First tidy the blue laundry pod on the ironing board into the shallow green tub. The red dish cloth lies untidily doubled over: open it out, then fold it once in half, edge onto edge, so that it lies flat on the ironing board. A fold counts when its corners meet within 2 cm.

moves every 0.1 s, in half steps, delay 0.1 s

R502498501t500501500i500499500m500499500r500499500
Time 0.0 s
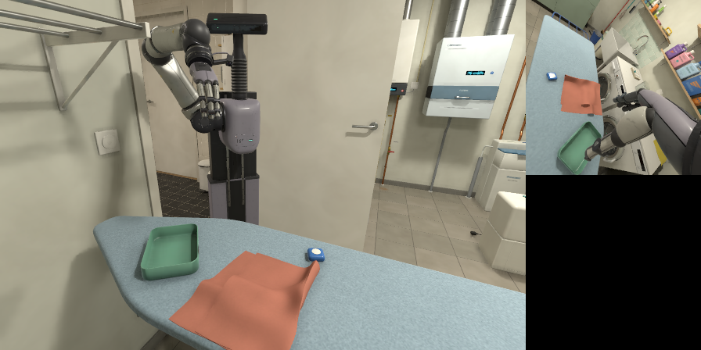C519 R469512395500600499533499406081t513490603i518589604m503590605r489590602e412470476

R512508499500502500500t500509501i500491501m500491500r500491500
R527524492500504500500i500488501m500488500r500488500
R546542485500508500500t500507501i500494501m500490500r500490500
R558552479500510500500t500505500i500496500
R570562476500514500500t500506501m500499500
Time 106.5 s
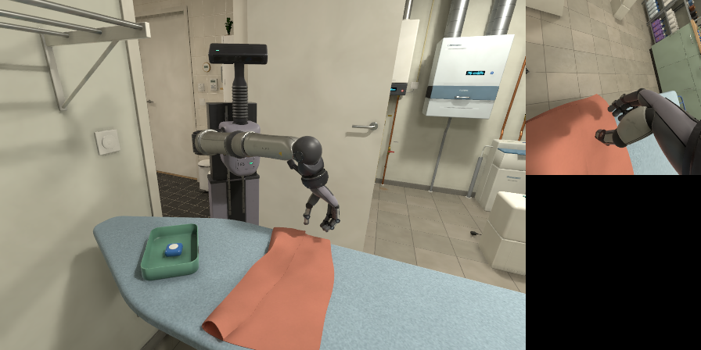C519 R537582393470595488594531514036t512515605i517563605m503564605r490563602e480542448

R499502517484462523500e524502520
R501502516484462523500e527504521
R502500514484464523500e516496512
R502502514484464523500e496486499
R500502515486464523500
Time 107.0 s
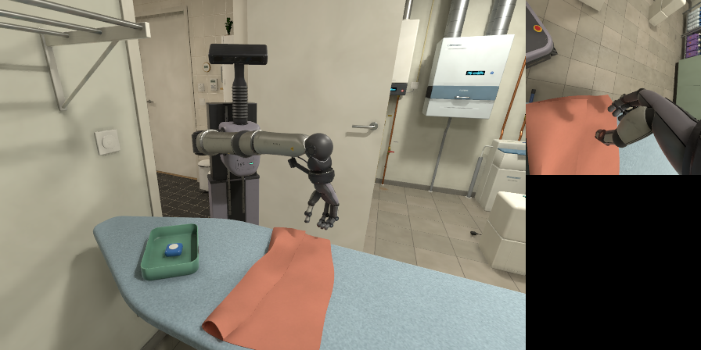C519 R536583395461586468581549533036t512515605i517563605m503564605r490563602e485542452

R499504513485464521500
R500504515485466521500
R499504513485466521500
R498504513487468520500
R499504511487468520500
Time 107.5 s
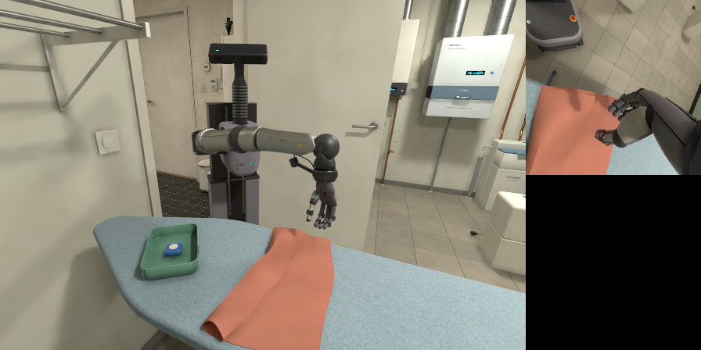C519 R536584397459575449561564546036t512515605i517563605m503564605r490563602e482538450

R499504511487468518500
R498506509487470518500
R498506509488472518500
R498506509488472518500
R500506508490474515500
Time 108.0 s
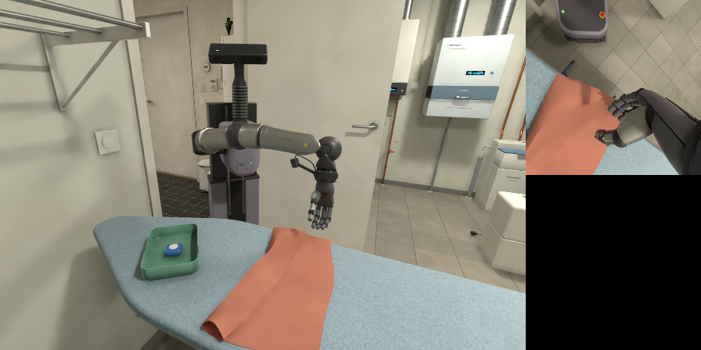C519 R535585399462565434541576551036t512515605i517563605m503564605r490563602e481535450

R500506506490474515500
R499506504490476515500
R497506505491478513500
R499504504493482510500
hold
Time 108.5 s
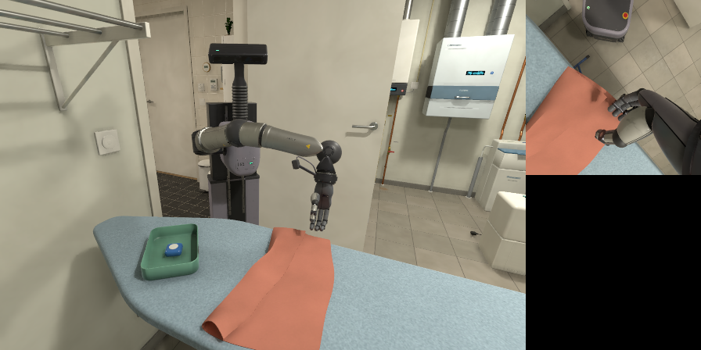C519 R535586399468556423523583551036t512515605i517563605m503564605r490563602e480533451

hold
hold
R498504501
R496510499
R496516499
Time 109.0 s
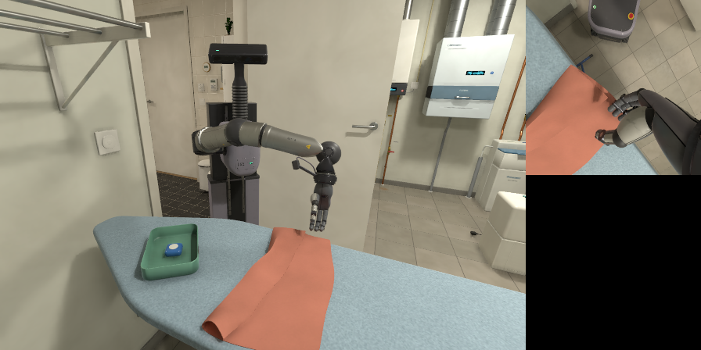C519 R535587399470554422520584550036t512515605i517563605m503564605r490563602e480532451

R496518499
R496520501
R496520501
R496518501
R498516501
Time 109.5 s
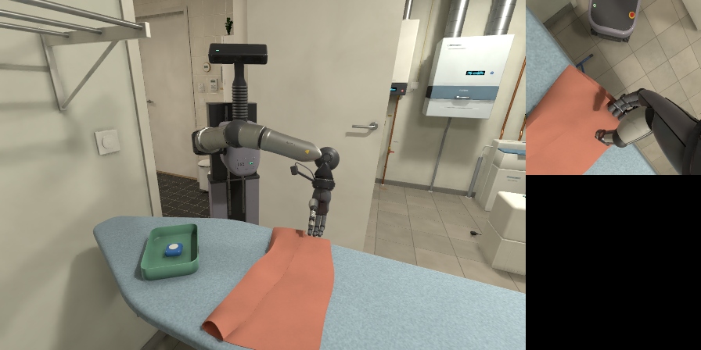C519 R534591399470554422520584550036t512515605i517563605m503564605r490563602e479533450

hold
R501506502
hold
hold
hold
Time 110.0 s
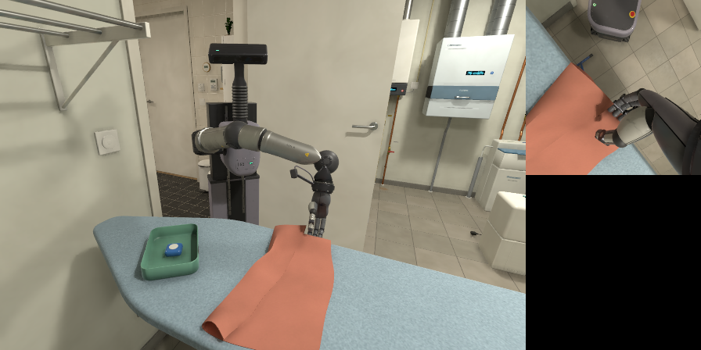C519 R534593399470554422520584550036t512515605i517563605m503563605r490563602e479534450

hold
hold
R499498502
R498498501
R498498501
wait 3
R493498504
R488498508e483492490
R480496510e473488487
R476496511
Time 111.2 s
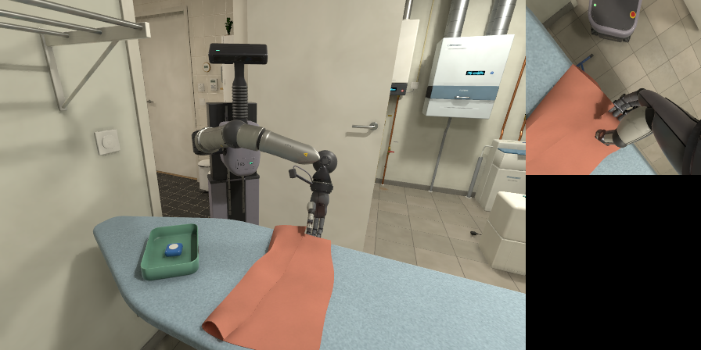C519 R533593399470554421520584550036t512515605i517563605m503563605r490563602e478533449

R475496513
R475496515
R477496515
R481496512i501500500
hold
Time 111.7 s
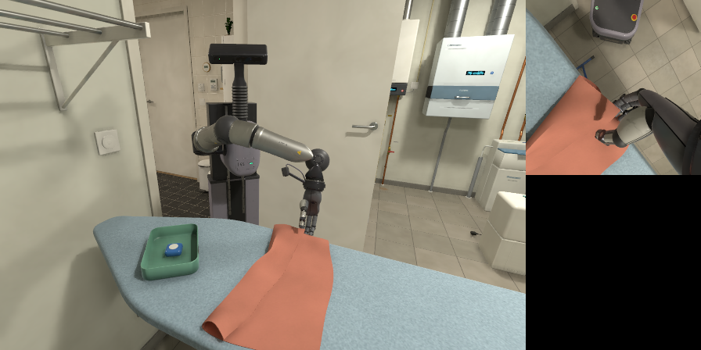C519 R528593402470554421520584550036t512515605i517563605m503563605r490563602e472530447

hold
hold
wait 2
R499494502t500506500i500495500m500495500r500495500
R497490503
R497486503i500495500m500495500r500495500
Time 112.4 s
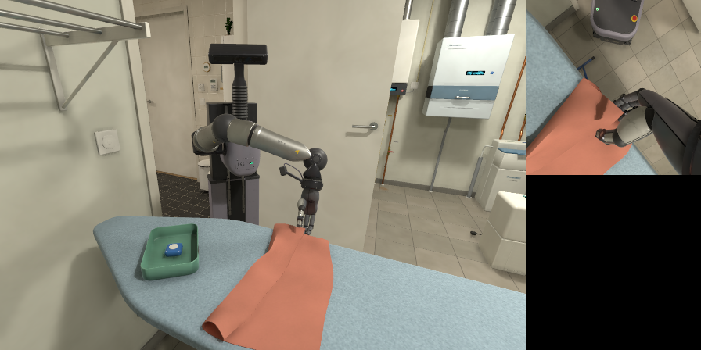C519 R527592402470554422520584550031t512518605i518561605m503561605r490561602e470528446

R497486503t500505500i500494500m500495500r500495500
R499488502t500505500i500495500m500495500r500495500
R499492502t500505500i500494500m500495500r500495500
Rt500505500i500494500m500495500r500495500
Rt500505500i500494500m500495500r500495500
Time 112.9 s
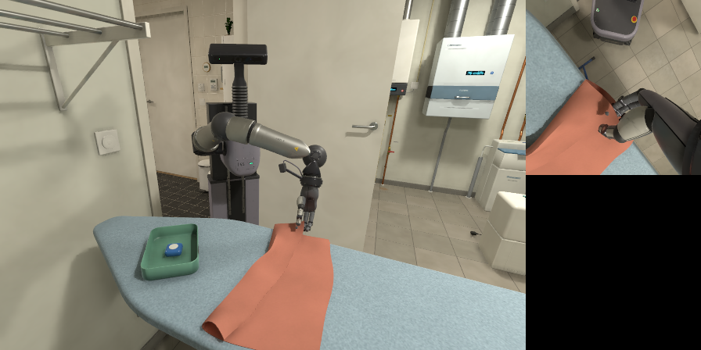C519 R526590402470554422520584550015t512525605i518552606m504553605r490553602e470527446

Rt500505500i500494500m500495500r500495500
Rt500505500i500494500m500495500r500495500
Rt500505500i500494500m500495500r500495500
Rt500506500i500493499m500495500r500495500
Rt500506500i500493498m500495500r500495500
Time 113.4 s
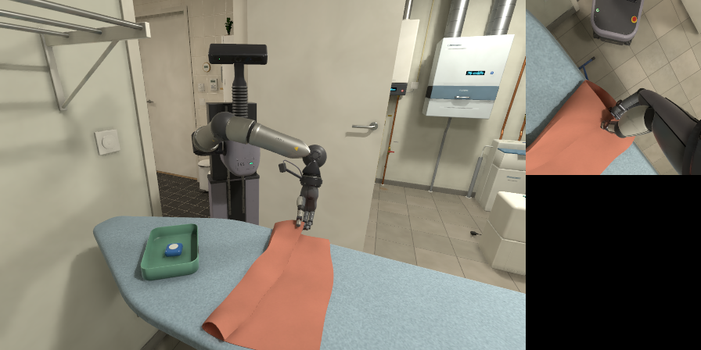C519 R526590402470554422520584550001t512531605i518544606m504546605r490545602e469527446

Rt500508499m500494500r500494500
Rt501504498m500494499
Rt502513496i498493497m500497498
Rt503526491i497486494m501494496
Rt505537483i496481490m501492494
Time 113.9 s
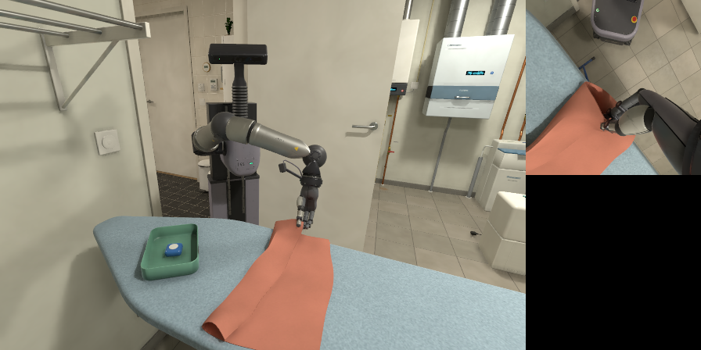C519 R526590402470554422520584550000t511531606i518542605m503542606r490539602e469527447

Rt506539480i496478488m501490494r500499500
hold
Ri496481489
Rt508532482
hold
hold
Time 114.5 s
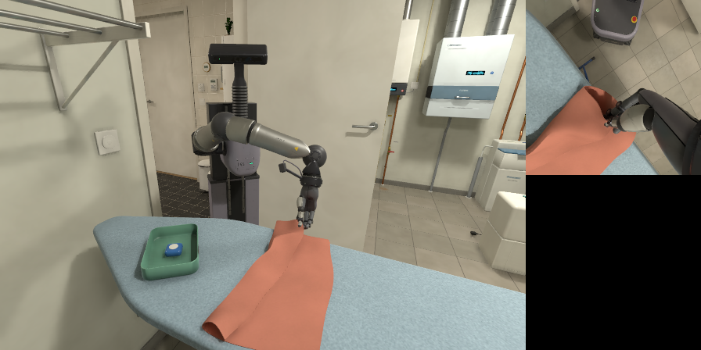C519 R526590402470554422520584550000t509538604i519540605m501542605r490538602e469527447

R501496502498502499500
R497490503495508489500
R495482504491516477500
R490476503489522468500
R490474503488524464500
R491476505487524462500
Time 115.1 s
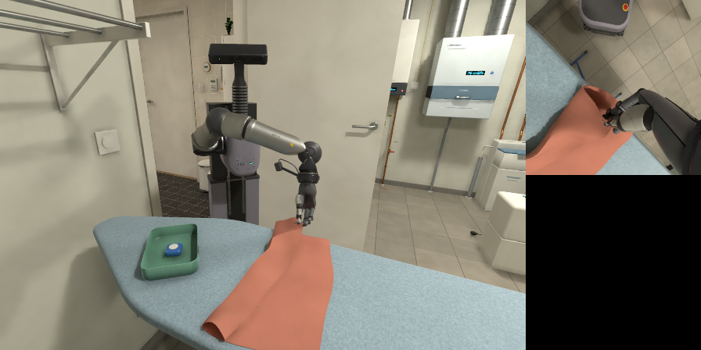C519 R525587402470554422535583544000t509539604i519540605m501542605r490538602e466524446

R491478505487524462500
R489478505487524462500e452472499
R487480506488524464500e454474501
R487482506488524464500e455476503
R488482508488524464500
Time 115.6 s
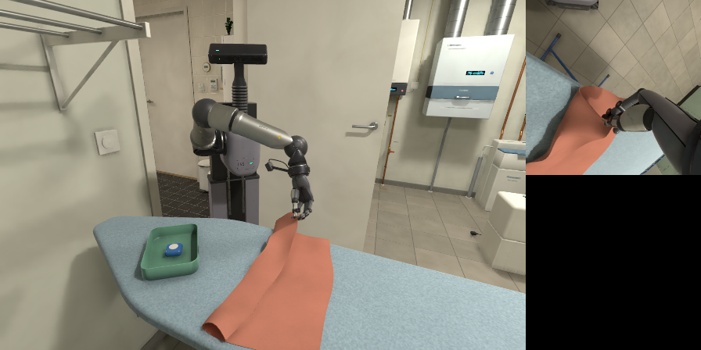C519 R523583403470555422562573527000t510539604i519540605m501542605r490538602e456517446

R488484508488524464500
R488484508488524464500
R485484506488526464500
R486486508490526463500
R484486509490526463500
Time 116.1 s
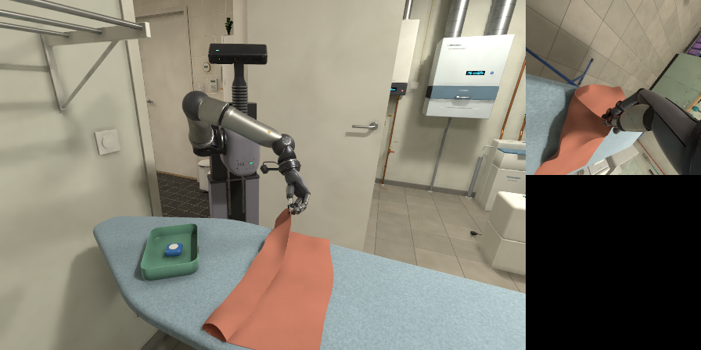C519 R521579403471555422583556508000t510540604i519541605m501542605r490538602e448512448

R484488509488524464500e468488505
R483490507488524464500
R485490506488524464500
R485492506490526463500
R484494509490526465500
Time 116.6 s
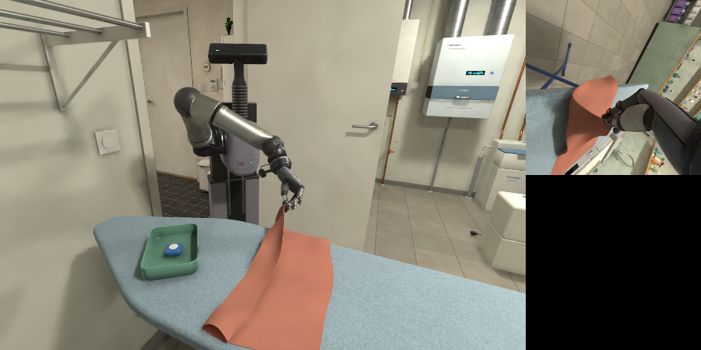C519 R518577404472556422593535491000t510540604i519541605m501542605r490538602e442509449

R484494509490526465500
R484496509488526466500
R484498509490526465500
R482498509490526463500
R480500510490524463500
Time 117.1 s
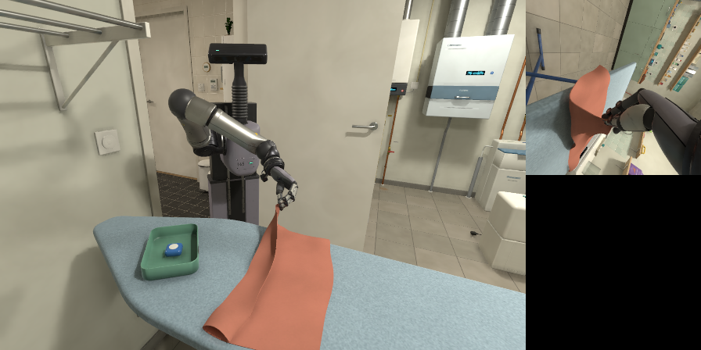C519 R514576405471558424595507469000t510541604i519541605m501542605r490538602e438510448

R481500512490524463500
R479502512491524463500
R479504512493526462500
R476504511494526464500e485526485
R474504512494526464500e487526485
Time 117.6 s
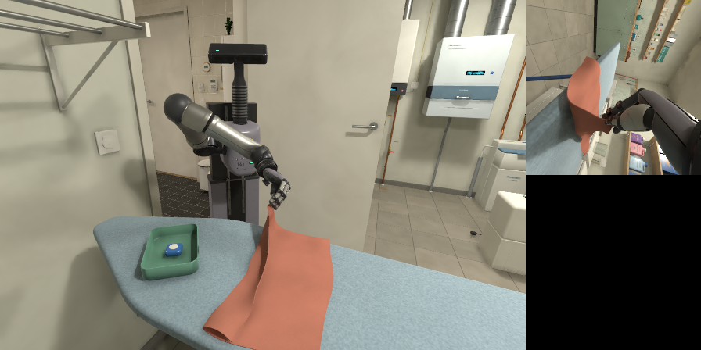C519 R509576407474561425586480454000t511541604i519541605m501542605r490538602e435514446

R474506512494524464500
R474506512496524466500t506529483
R477506513496522466500m503491495
R477506513497522468500
R477508515497522468500
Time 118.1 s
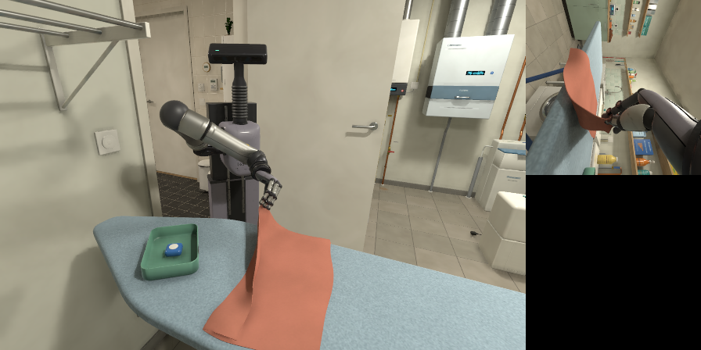C519 R503577409477565427569458441000t511541604i519542605m502542605r490538602e432519443

R479508512497522470500
R479510512498522471500e507512494
R481510512499520473500e512500499
R481512512499520475500e518490503
R480512510500518477500e520484505
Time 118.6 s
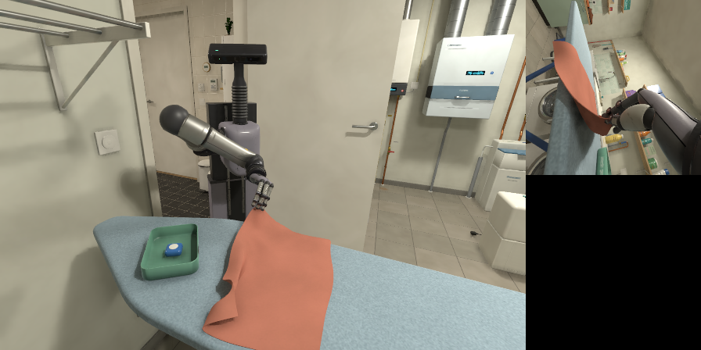C519 R498579411480568430551446433000t511542603i519543606m503541605r490538602e432522442

R478514510500518479500e521484507
R480516510500518479500e521486507
R480518510500516479500e518492503
R480518510501516481500e515498500
R480518510501514481500e512502499
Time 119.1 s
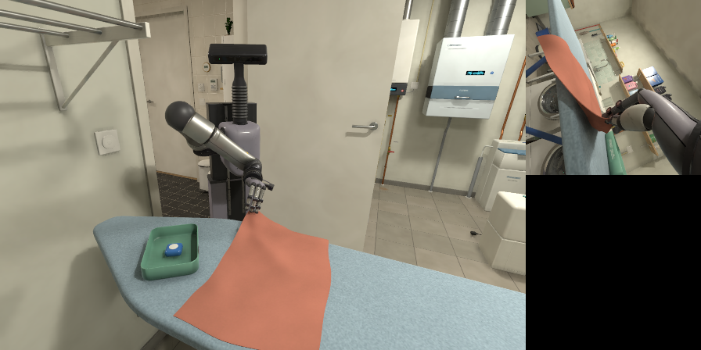C519 R493583413483572432531439427000t511542603i519543606m503541605r490538602e436519443

R482520509501514483500e512504497
R482522511501514483500e512506497
R484522511502512485500e510506497
R488516508e508504498
R493508504501504496500
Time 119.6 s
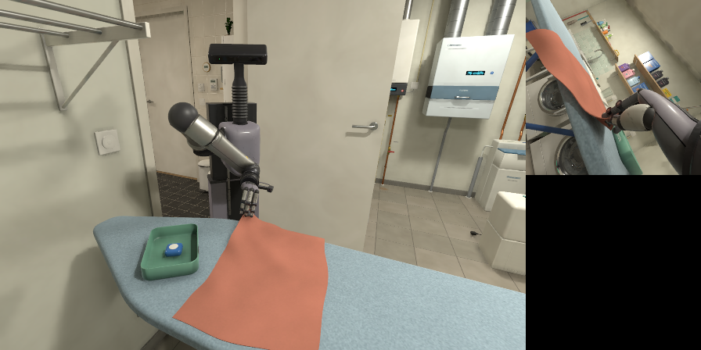C519 R489587415486574435516437424000t511542603i520543606m503541605r490538602e439520442

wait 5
R502498501
hold
hold
R502504501499502496500t505523487i496481491m501493496r500503500e508500500
R501506504498506494500t503504497i498495497m501505499r499508500e516500499
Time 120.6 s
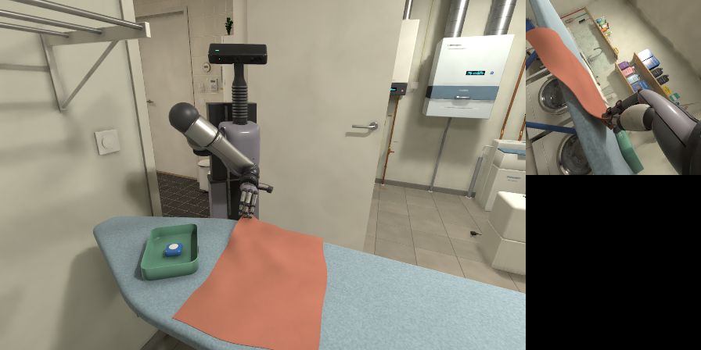C519 R489588416486575435515437424000t511542603i520543606m503541605r490538602e439520442

R501506504t501482501i500513500m500518502r499519501e516500499
Rt501474502i500519500m499519500r500519500e511498501
R503500503t502472501i499518499m501515498
R506500507t501484500i498511499m501508499r501508499e516490506
R513500517499502498500t500495500i499504500m501503500r500506500e534484511
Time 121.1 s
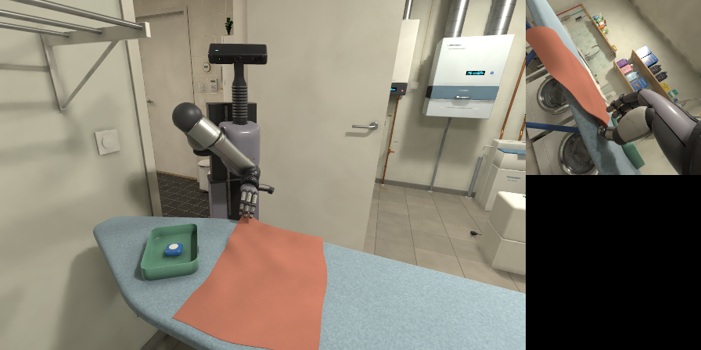C519 R489589416486575435511436424032t513517605i519562605m503562605r489559602e442520442

R524500524499504498500r500504500e552480516
R535498527498508494500i500499500e572486519
R543498525496512493500e578492519
R533498520496512493500e561496516
Re534500509
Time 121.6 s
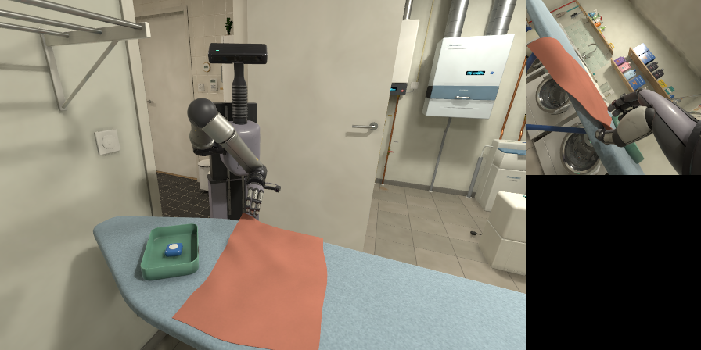C519 R494589420485574434505434425036t513515605i518563605m504564605r489564602e453517445

hold
hold
hold
hold
R515500502498502499500e521498508
R528500502495506497500e543496519
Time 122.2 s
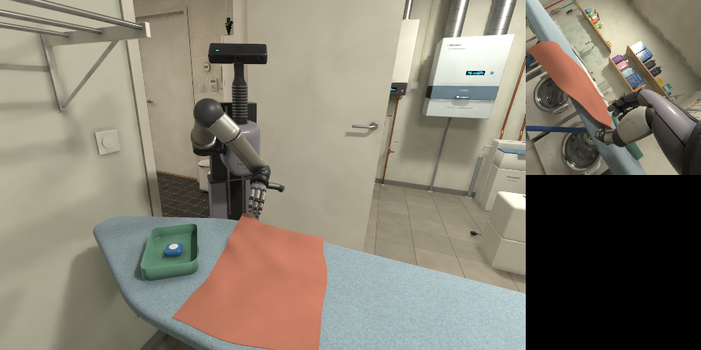C519 R495589421485574434503434425036t513515605i518563605m504564605r489564602e457517446

R540500501494510495500e560496528
R548500501494512493500e568496533
R551502498493514491500e570500534
R555504497493514490500e568506535
R554508493491512490500e560518527
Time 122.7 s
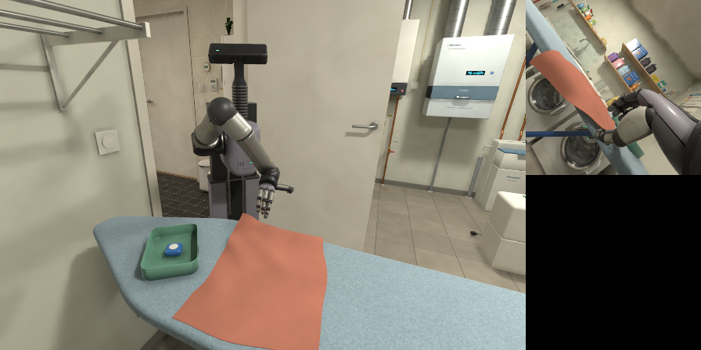C519 R503589421483572433495431428036t513515605i518563605m504564605r489564602e468516452

R551510489491512490500
R544510487491510490500
R538510487493510491500
R524506491
hold
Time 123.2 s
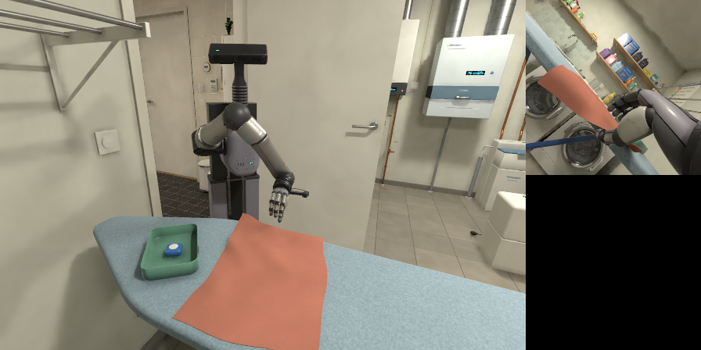C519 R513591419482569430484428433036t513515605i518563605m504564605r489564602e478521455

hold
hold
hold
hold
R496504495498500499500t500492500i500508500m500508500r500508500
R495508489t500490500i500510500m500510500r500510500
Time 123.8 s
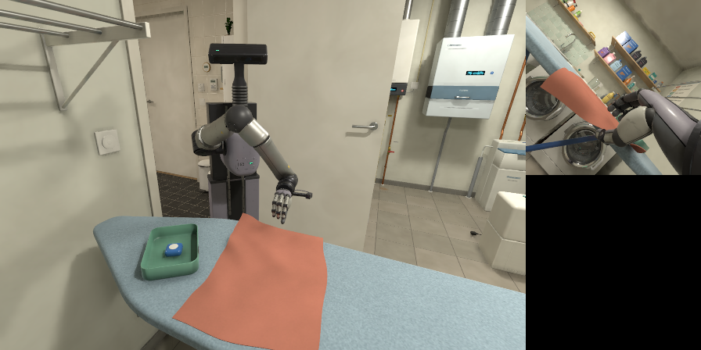C519 R514592418482569430483428433036t513515605i518563605m504564605r489564602e480522455

R491512482496502501500m500508500
R490512478496502501500
R488510474496502501500
R488508472496502501500
R487504470
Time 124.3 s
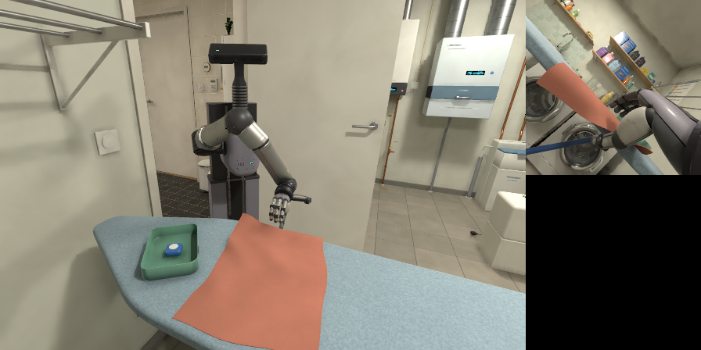C519 R512594414481567428482426435055t513505605i518573605m504573605r489574602e480524454

R489502468498502501500
R489500470
R490498472500502500500
R493498475500502500500
R493498477
